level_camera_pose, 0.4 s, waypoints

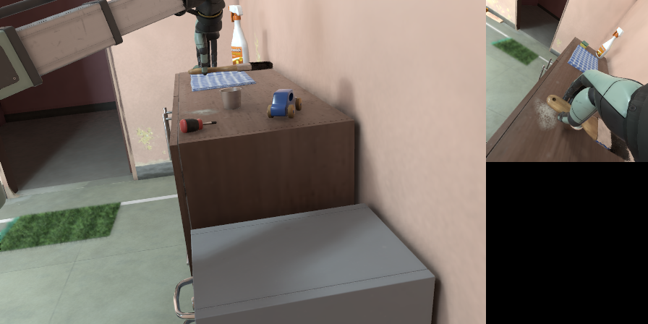R -116 147 1097, -7 100 -1, -14 0 99, 23, tips 16 25 124, 21 64 125, 5 62 125, -12 60 121. Camera 1067, -3 36 93, 100 9 0
R471537524493600499486500599023t500500500i500500500m500500500r500500500

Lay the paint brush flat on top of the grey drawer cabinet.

R481537486493600500495500600008t502531488i499482494m500491496r500496499
